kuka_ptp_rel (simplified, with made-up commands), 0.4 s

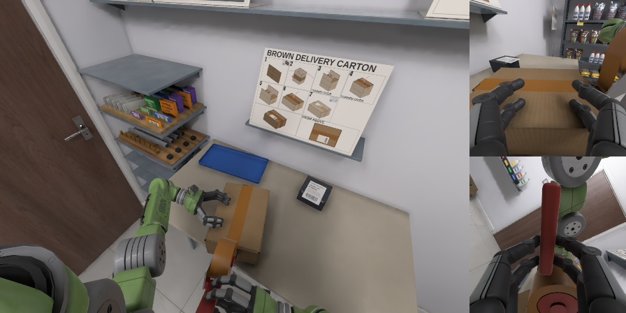R joints -17 -63 37 115 113 -81 -41, 206 87 228, 7 100 -1, 46 -3 89, 15, tips 19 -15 147, 18 16 147, -18 13 145, -18 -18 146. L joints 23 2 60 15 130 -147 39, 484 131 140, -7 -97 -21, -100 7 0, 75, tips 19 46 147, 18 -45 146, -18 -46 146, -18 45 147. Torso joints 779. Base. Camera 110 16 782, 72 14 -68, 19 -98 0

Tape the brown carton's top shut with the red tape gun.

R: PTP_REL {A1 0.68, A2 0.41, A3 0.35, A4 0.03, A5 -0.04, A6 -1.01, A7 0.46}
R: GRIP(0.4)
R: SET_thumb({thumb_x -0.4, thumb_y -1.0, thumb_z 0.8})
R: SET_middle({middle_x 1.0, middle_y 1.3, middle_z 0.7})
L: PTP_REL {A1 -0.01, A2 0.05, A3 -0.05, A4 -0.01, A5 -0.02, A6 0.02, A7 -0.02}
L: GRIP(75.0)
L: SET_middle({middle_x 0.0, middle_y 1.9, middle_z 0.9})
